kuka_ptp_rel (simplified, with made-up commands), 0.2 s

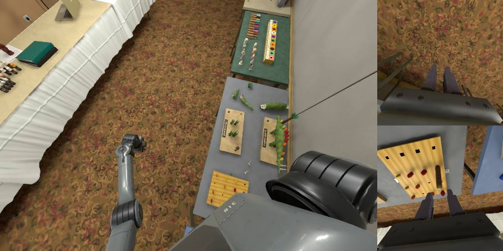R joints -50 45 -76 110 54 -20 -4, -126 -154 159, 26 22 -94, -63 78 0, 35. L joints 25 0 -16 52 -27 -74 -80, 531 133 108, 1 -1 -100, 86 -50 1, 20. Torso joints 706. Base. Camera 206 -31 994, 30 -20 -93, -56 -83 0

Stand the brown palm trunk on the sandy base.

R: PTP_REL {A1 0.73, A2 -0.41, A3 0.24, A4 -1.38, A5 -1.13, A6 0.01, A7 0.71}
